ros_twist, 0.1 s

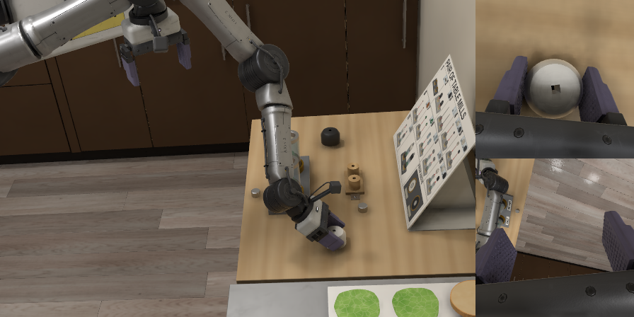R 524 34 1463, 0 0 -100, 0 -100 0, 94. L 520 400 870, 41 58 -71, 81 -58 -1, 55. Base. Camera 1762 -337 2127, -76 31 -57, 44 89 -11

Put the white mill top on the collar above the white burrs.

right_twist: {linear: {x: 0.000, y: 0.000, z: 0.000}, angular: {x: 0.00, y: 0.00, z: 0.00}}
right_gripper: {position: 0.094}
left_twist: {linear: {x: 0.000, y: 0.000, z: 0.019}, angular: {x: 0.00, y: 0.00, z: 0.00}}
left_gripper: {position: 0.045}
cmd_vel: {linear: {x: 0.000, y: 0.000}, angular: {z: 0.00}}
